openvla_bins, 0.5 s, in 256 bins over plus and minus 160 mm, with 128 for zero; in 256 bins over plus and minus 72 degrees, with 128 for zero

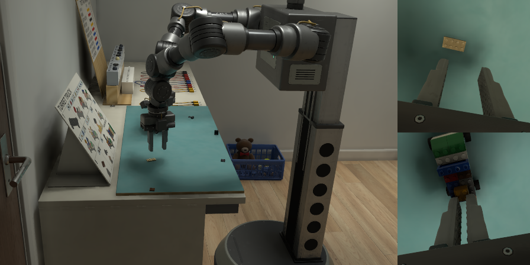R -154 -47 1762, -8 92 38, 60 -26 76, 8. L -144 49 1503, -4 93 37, 90 -12 41, 38. Base. Camera 668, 4 -93 -36

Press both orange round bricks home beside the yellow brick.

128 130 129 128 128 128 21 128 128 128 128 128 128 88 128 128 128
